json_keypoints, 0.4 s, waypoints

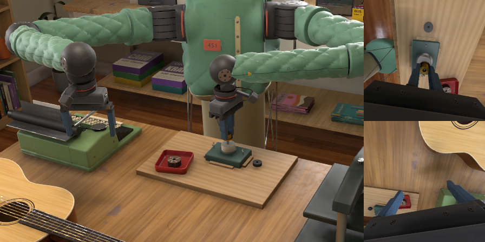R 833 -306 232, 0 0 -100, 0 -100 0, 110. L 620 40 107, 0 0 -100, 86 -51 0, 21. Camera 2103 184 949, -87 -16 -47, -15 99 -7
{"right": {"points": [833.4, -305.8, 351.7, 833.2, -240.8, 231.7, 833.2, -370.8, 231.7]}, "left": {"points": [620.4, 40.4, 226.6, 637.8, 30.0, 106.5, 602.5, 50.7, 106.6]}}

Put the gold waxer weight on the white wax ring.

{"right": {"points": [833.4, -305.6, 351.7, 833.3, -240.7, 231.6, 833.3, -370.7, 231.7]}, "left": {"points": [620.3, 40.7, 213.1, 628.7, 35.6, 93.1, 611.4, 45.7, 93.1]}}
